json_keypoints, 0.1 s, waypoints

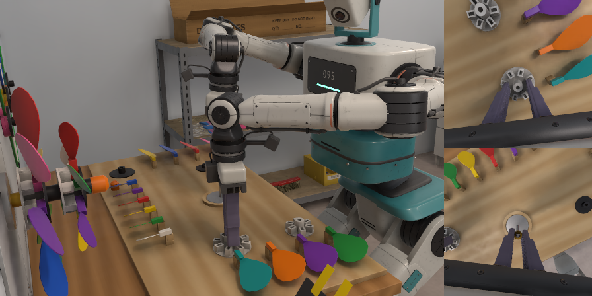R 457 -5 127, 8 -6 -100, -61 -80 0, 16. L 529 218 42, 0 0 -100, 29 96 0, 36. Base. Camera 884 1029 533, -37 -87 -33, -91 40 -4
{"right": {"points": [447.3, 2.3, 246.2, 467.6, 9.5, 126.7, 445.7, -19.3, 126.8]}, "left": {"points": [528.6, 217.7, 162.3, 537.3, 244.5, 42.4, 521.0, 191.3, 42.3]}, "base": [0.0, 0.0, 0.000]}

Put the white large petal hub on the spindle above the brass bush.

{"right": {"points": [446.0, 3.1, 166.9, 465.3, 7.3, 47.6, 446.9, -16.9, 47.6]}, "left": {"points": [529.9, 218.3, 162.0, 534.3, 232.8, 41.9, 525.1, 202.6, 42.1]}}
